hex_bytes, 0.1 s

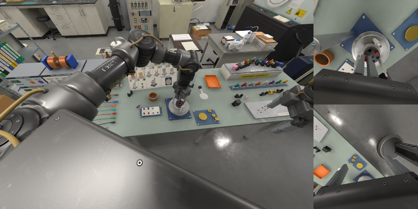R 460 366 191, 0 100 0, -41 0 -91, 110. L 153 573 444, 0 100 0, 58 0 -82, 9. Base. Camera 1548, 0 82 57, 100 0 0

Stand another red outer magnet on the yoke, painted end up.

8008008008008008000007FB7FF812800800800F17800800800
